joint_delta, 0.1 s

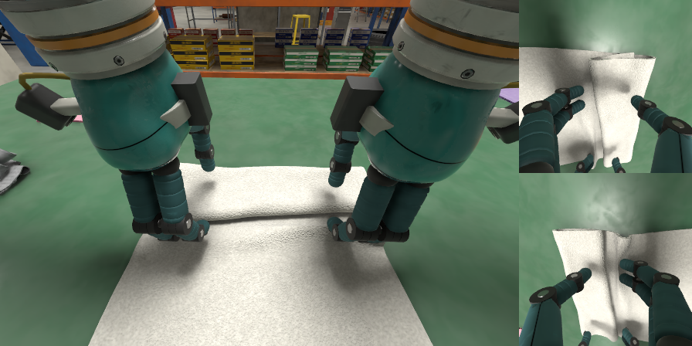R joints 116 44 -119 132 -113 50 119, 334 -92 867, 19 4 -98, -98 4 -19, 39, tips 0 -29 145, 12 28 147, -12 28 146. L joints 95 48 -96 128 -112 68 102, 342 70 867, 17 -7 -98, 98 -7 18, 66, tips 0 46 145, 12 -38 147, -12 -38 147. Torso joints 479. Base. Head 0 43. Camera 191 0 1038, 73 0 -68, 0 -100 0

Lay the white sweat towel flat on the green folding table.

R504504498485535485459501t500499500i500500500m500500500 L501500506491522499495484t500492500i500508500m500508500 B500500500
